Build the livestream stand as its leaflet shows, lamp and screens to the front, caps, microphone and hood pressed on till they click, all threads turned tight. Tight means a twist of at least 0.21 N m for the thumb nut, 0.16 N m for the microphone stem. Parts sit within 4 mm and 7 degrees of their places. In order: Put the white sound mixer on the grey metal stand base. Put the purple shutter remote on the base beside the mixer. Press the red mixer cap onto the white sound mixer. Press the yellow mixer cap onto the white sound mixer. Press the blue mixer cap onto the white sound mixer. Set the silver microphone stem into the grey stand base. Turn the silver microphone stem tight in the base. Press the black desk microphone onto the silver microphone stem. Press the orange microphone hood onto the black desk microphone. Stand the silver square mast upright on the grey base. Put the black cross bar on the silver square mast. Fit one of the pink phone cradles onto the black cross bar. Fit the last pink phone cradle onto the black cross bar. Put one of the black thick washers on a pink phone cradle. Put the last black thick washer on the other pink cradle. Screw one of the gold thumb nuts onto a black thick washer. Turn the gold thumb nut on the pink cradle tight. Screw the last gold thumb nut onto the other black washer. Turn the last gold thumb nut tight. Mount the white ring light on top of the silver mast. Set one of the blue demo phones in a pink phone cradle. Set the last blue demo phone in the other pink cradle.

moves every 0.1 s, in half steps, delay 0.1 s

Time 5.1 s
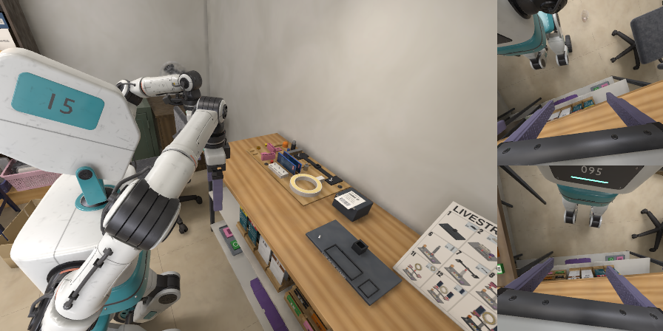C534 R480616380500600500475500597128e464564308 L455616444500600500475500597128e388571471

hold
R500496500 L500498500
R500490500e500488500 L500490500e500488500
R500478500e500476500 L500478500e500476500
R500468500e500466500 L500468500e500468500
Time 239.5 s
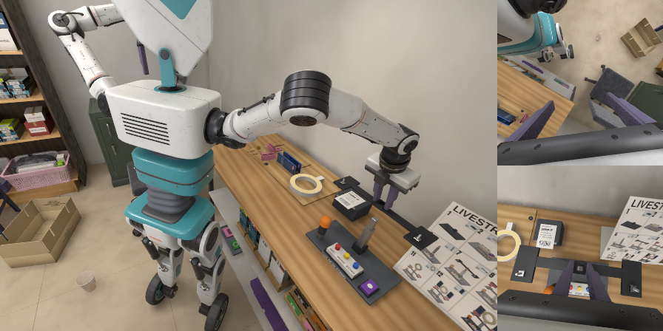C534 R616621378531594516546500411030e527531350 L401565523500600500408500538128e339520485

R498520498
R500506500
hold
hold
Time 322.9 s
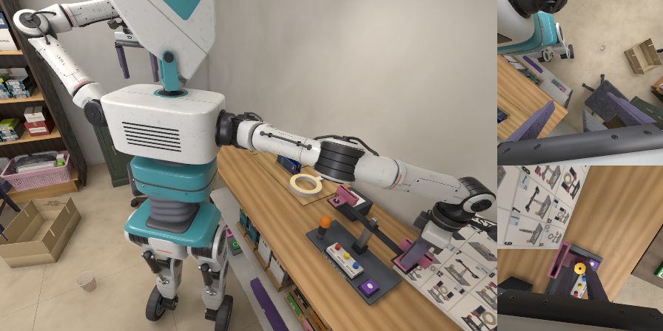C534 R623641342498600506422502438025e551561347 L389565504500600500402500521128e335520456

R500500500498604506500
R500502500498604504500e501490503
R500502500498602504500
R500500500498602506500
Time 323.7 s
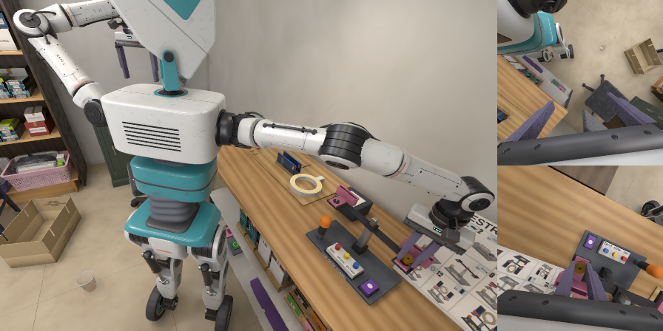C534 R623641342498600504439495579025e553554351 L389565504500600500402500521128e335519456

R500502500499548502510
R500502500499524502500
hold
hold
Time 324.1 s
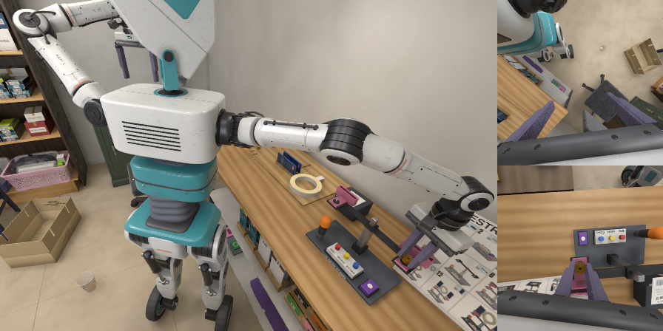C534 R623641342498600505475495597025e554552352 L389565504500600500402500521128e335519456

hold
hold
R500498500498496499500
R500500500500484500500
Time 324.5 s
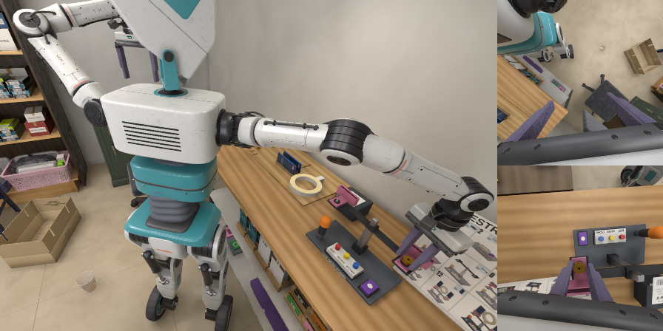C534 R623642342498600505475495597035e554553352 L389565504500600500402500521128e335519456

R500500500501466498500
R501500498502438496500
R501500498502412496500
R500500500502400496500e496518490
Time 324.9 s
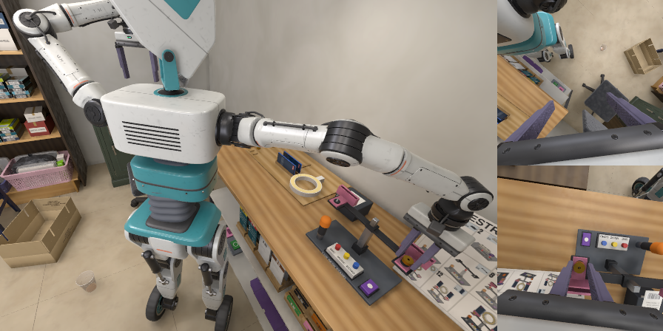C534 R623641342498600505449495586035e553553351 L389565504500600500402500521128e335519456

R499500502502398496500
R500500500502400494500
R500500500502400494500
R500500500502398496500
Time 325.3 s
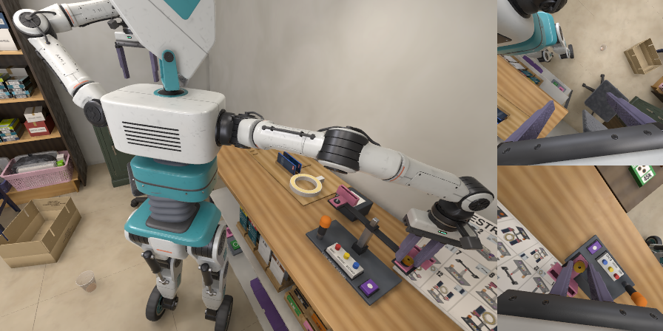C534 R623641342498600505403497526035e552557349 L389565504500600500402500521128e335519456

R500500500502398496500e497520492
R500500500502400496500
R501500498502400494500
R500500500502398494500
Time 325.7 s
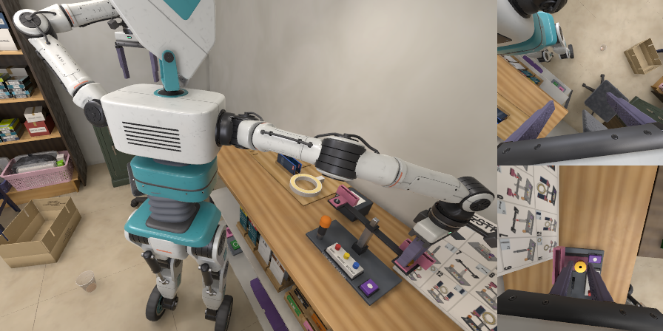C534 R623641342498600505413500450035e551560348 L389565504500600500402500521128e335519456

R500500500502398494500
R502500501502400496500
R500500500502400496500e503516497
R499500502502398496500
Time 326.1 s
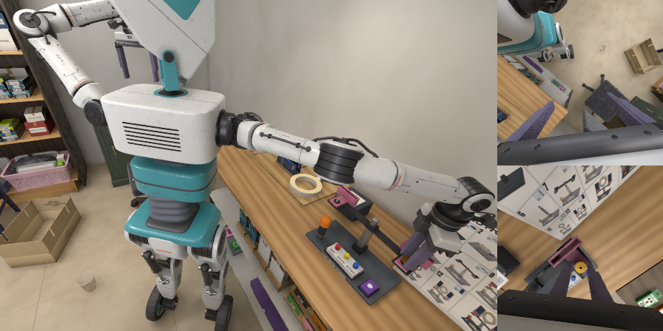C534 R623641342498600505473504404035e551562347 L389565504500600500402500521128e335519456

R500500500502398494500
R500500500503400497500
R500500500503400497500
R500502500502398494500
